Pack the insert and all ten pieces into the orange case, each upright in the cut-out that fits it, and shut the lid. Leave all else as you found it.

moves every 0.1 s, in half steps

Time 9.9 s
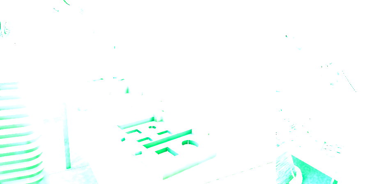C518 R462536519500600500595500531096t515488623i521606624m504606625r487607622l472604602e380453466

R499502502
Rm500498500
Ri498500500m500481499r500489501l500498501
Ri496500500m500456485r500458494l502476507
Ri495500500m502445462r502437467l506446496
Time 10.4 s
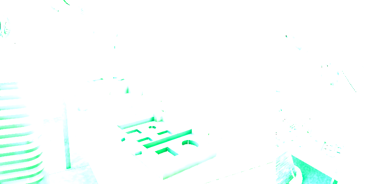C518 R462536519500600500595500531086t515488623i518605624m504573618r487578620l473589608e380453466

Rm502459456r503449447l507439468
Ri498500500m502482469r502476456l505461455
Rr501496479l501489465
Rm500499493l500501483
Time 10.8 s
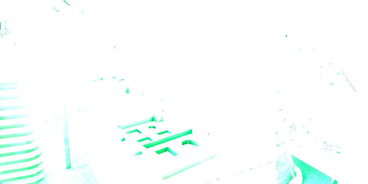C518 R462536519500600500595500531072t515488623i516605624m506544579r490539571l479538566e380453466

Rr500500498
Rr500501496l501500497
R500502500
R502500499502498499500r500500498
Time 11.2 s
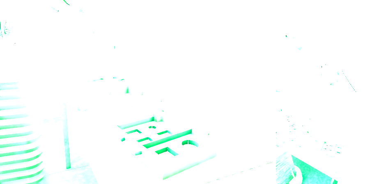C518 R462536519500600500595500531072t515488623i516605624m506543575r490540567l479539560e380453466

R505498496503498497500r500500499
R507498494503496497500
R508496491503496497500
R510496491505494495500
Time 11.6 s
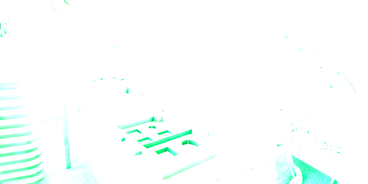C518 R463535517502600503594497533072t515488623i516605624m506543575r490540566l479539560e381456460

R512496490507494494500
R515496485507494494500
R516498485507494494500
R516500485509492493500
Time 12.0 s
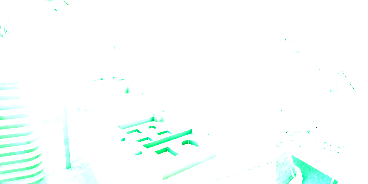C518 R467534514506599508592491538072t515488623i516605624m506543575r490540566l479539560e382465450

R518502482508492491500
R519502480510492491500
R520506482510492491500
R520510484510492491500
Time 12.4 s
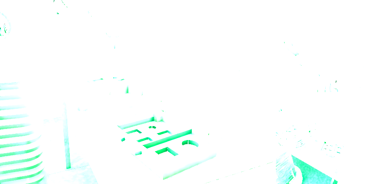C518 R471534510511598516589483542072t515488623i516605624m506543575r490540566l479539560e384481439

R520514484508492491500
R520518484510492491500
R520520488510492491500
R521524492510492491500
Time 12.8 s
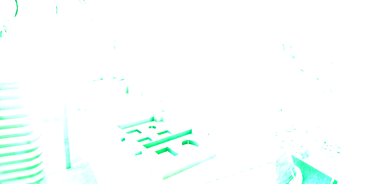C518 R476538507516596523585474546072t515488623i516605624m506543575r490540566l479539560e386502431

R519526495509492493500
R516528499509494493500
R515530502509494493500e517604501
R516532506509492493500e517606508
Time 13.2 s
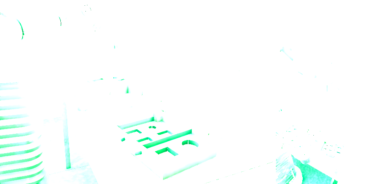C518 R479543507519593530582468548072t515488623i516605624m506543575r490540566l479539560e389521430

R515532508509492493500e513592515
R514528513507494494500
R511530516507494494500
R509528518507494496500
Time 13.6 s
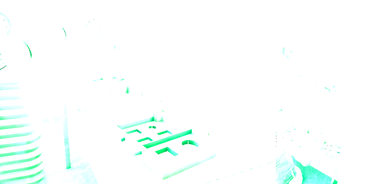C518 R482549509521591536578462550072t515488623i516605624m506543575r490540566l479539560e391539433

R507526517505496496500
R507522519503496497500
R507520517503496497500
R504516515504496499500
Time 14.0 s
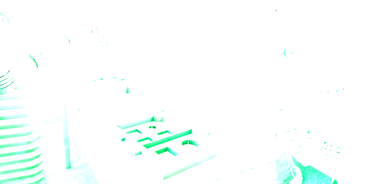C518 R484553512522589540575459551072t515488623i516605624m506543575r490540566l479539560e393551439

R503514512502498499500
R500510508501498498500
R500506506
hold
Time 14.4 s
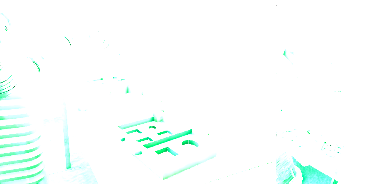C518 R484554513522588541574457552072t515488623i516605624m506543575r490540566l479539560e394554440

hold
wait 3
R497502505
hold
hold
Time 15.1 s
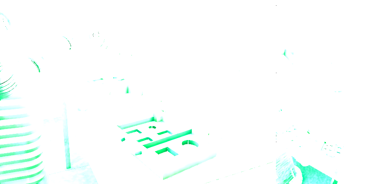C518 R484554514522588541574457552072t515488623i516605624m506543575r490540566l479539560e394555441

hold
R494524508500508508500t500506502i500494502
R487550514502516514500t500512501i500489501
R483572521504524520500i500488501
R481580522505528524500t500511500i500489500
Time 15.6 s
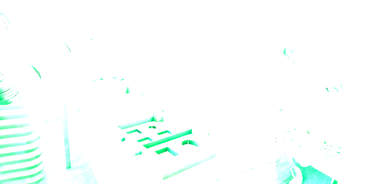C518 R482563516519590540582463544056t515498625i516594626m506543575r490540566l479539560e392564445

R480586524505530526500t500511500i500488500
R479588523507530525500t500512500i500488500
R479588523509530524500t500512500i500489500
R479588523510530526500t500505500i500496500m500500499l500500499
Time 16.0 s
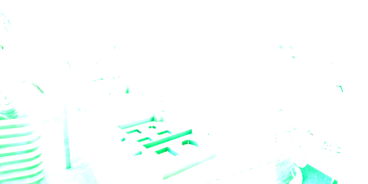C518 R478580520511590542595477523036t515511625i516580625m506543575r490540566l479539560e387583460

R479588523512530526500t501519497i501482497m500500497r500500498l500500498
R481586520513530523500t500502500i500499500m501500500r500501500l500500499
R480582518512528520500t500504500i500495500
R482574518511526518500t499494501i499507501m500500501r500500501l500500501
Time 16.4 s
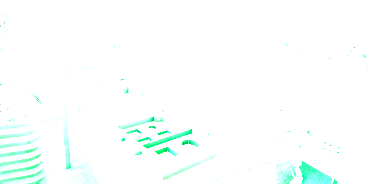C518 R474597524506587549600493501024t515520624i516573625m507543574r490540566l479539559e379595476

R485558515510520514500i499504500
R489544512507514509500
R493526506504506505500
R497512505
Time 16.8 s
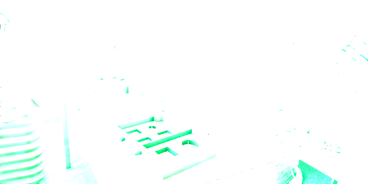C518 R472606526505585553600500490028t515517624i515577625m506543574r490540566l479539559e373599483

R501504502500500500500
hold
hold
hold
R501522516
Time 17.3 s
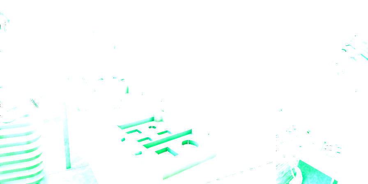C518 R472607526505585553600500490029t515517624i515577625m506543574r490540566l479539559e373599483

R504544530
R504554536
R505548534
R503538526
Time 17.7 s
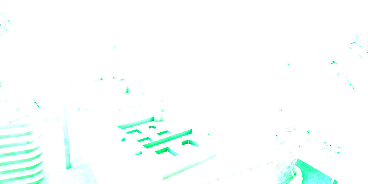C518 R473616532505585553600500490029t515517624i515577625m506543574r490540566l479539559e371602493

R502530520
R499518513
hold
hold
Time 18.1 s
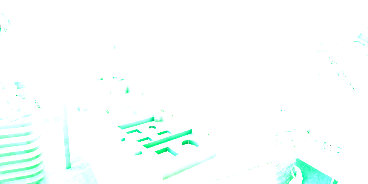C518 R473619535505585553600500490029t515517624i515577625m506543574r490540566l479539559e370602498

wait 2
Rt500507500i500494500
Rt500513500i500488500
Rt500513500i500488500
Rt500511500i501488500
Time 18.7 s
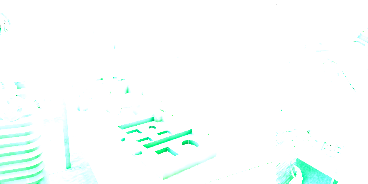C518 R473619535505585553600500490014t515527625i515568626m506543574r490540566l479539559e370602498

Rt501503499i501496499
Rt501509497i502490497m500500498r500500497l500500498
Rt501515494i502484494m500500497l501500497
Rt501516495i502485495m500500497r500500497
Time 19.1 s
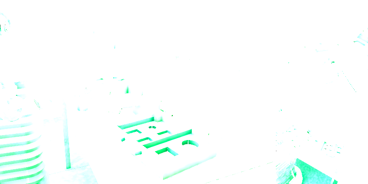C518 R473619535505585553600500490013t515527624i515566625m506543572r490540564l479539557e370602498

R499498502t502518495i502484495m500500497r500500497l501501497
R502480499500502500500m500500497r500500497
R507458494m500500497r500500497l500500498
R521440479500506500500m500500497r500500497l500500498
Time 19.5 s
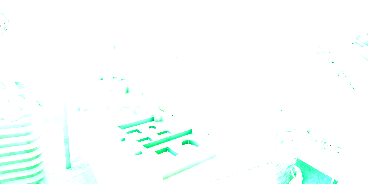C518 R474614534505585553599500489012t515528624i515566625m506544568r490540560l479540554e372602497

R538432464500508500500
R553430452500510500500m500500497r500501497l500501498
R561438443500512500500
R565450438500514500500
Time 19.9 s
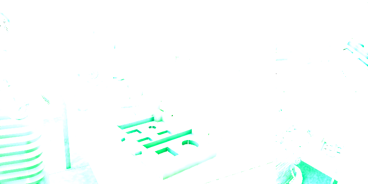C518 R485601524509585552598501482012t515528624i515566625m506544565r490541557l479541552e383597487

R567458435499514498500m500501498r499501499l500501499
R572470432499512498500
R573482429500512500500
R573494429500512500500m500501499r500501499
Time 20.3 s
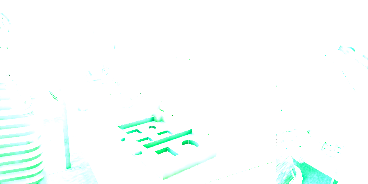C518 R500595509514585552596501473013t515528624i515566625m506545563r490541557l478541551e395589478

R574502431498514499500
R567510437498512499500
R557514446500510500500
R542514459500508500500
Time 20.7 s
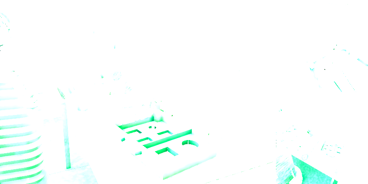C518 R513597497517585550594501466013t515528624i515567625m506545562r490542556l478541551e403582477

R529510471
R515506485
R507502494499502498500
R500500500
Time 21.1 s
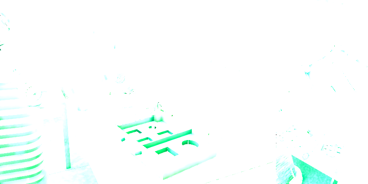C518 R517598494519585550593500464013t515528624i515566625m506545562r490542556l478541551e406580477

hold
hold
hold
R499512504492500502500
R500526506485500504500
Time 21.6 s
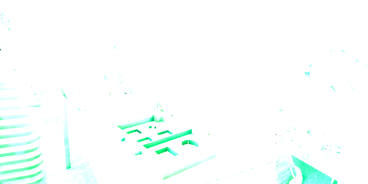C518 R516599494519585548593500464013t515528624i515566625m506545562r490542556l478541551e406581478

R502538508477500508500
R500544508476500509500
R500540508477500508500
R500536506479500506500
